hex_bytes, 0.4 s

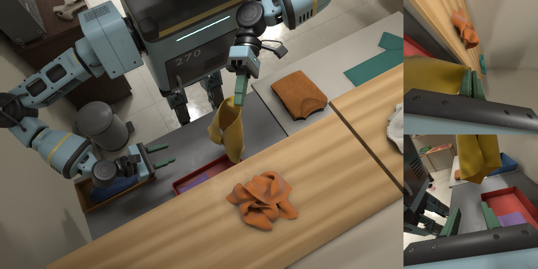R -159 791 253, 80 42 42, 47 -1 -88, 45. L 63 558 314, -18 35 -92, -41 -88 -25, 2. Base. Camera 1045, -5 93 37, 100 6 0

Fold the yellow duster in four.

80080080080080080097D80680380A6E35E587DF7E800800800
